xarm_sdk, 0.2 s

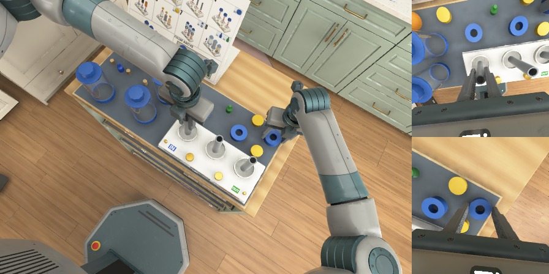R 703 -231 34, 0 0 -100, 33 -94 0, 61. L 549 17 133, 0 0 -100, 0 -100 0, 22. Base. Camera 350 -139 785, 28 13 -95, 55 -83 5
right.set_servo_cartesian([703.1, -230.8, 34.0, 180.0, 0.1, 19.5])
right.set_gripper_position(403)
left.set_servo_cartesian([549.0, 16.9, 133.0, -180.0, 0.0, -0.3])
left.set_gripper_position(147)
base.move(0.0, 0.0, 0.0)

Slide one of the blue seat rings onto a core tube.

right.set_servo_cartesian([702.3, -230.3, 33.8, 180.0, 0.1, 19.5])
right.set_gripper_position(137)
left.set_servo_cartesian([549.3, 17.3, 132.1, -180.0, 0.1, -0.3])
left.set_gripper_position(412)
